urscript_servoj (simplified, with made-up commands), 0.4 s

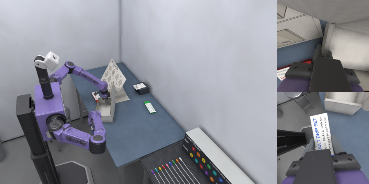R joints 98 51 68 138 -82 -55 11, 321 -36 944, 0 47 -88, 100 -1 0, 56. L joints 91 62 61 96 -78 -61 30, 524 332 825, 16 -7 -99, -38 -93 0, 14. Torso joints 784. Base. Camera 158 -1265 2222, 31 73 -61, 93 -36 4
right: servoj([1.7076, 0.8903, 1.1822, 2.4003, -1.4295, -0.9672, 0.1888])
right: rq_move(102)
left: servoj([1.5881, 1.0747, 1.0680, 1.6679, -1.3651, -1.0709, 0.5237])
left: rq_move(217)
set_torso([0.784])
set_base([0.000, 0.000, 0.0000])

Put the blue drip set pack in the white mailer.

right: servoj([1.7074, 0.8914, 1.1823, 2.3999, -1.4284, -0.9670, 0.1867])
right: rq_move(109)
left: servoj([1.5917, 1.0491, 1.0642, 1.6692, -1.3733, -1.0725, 0.5732])
left: rq_move(223)
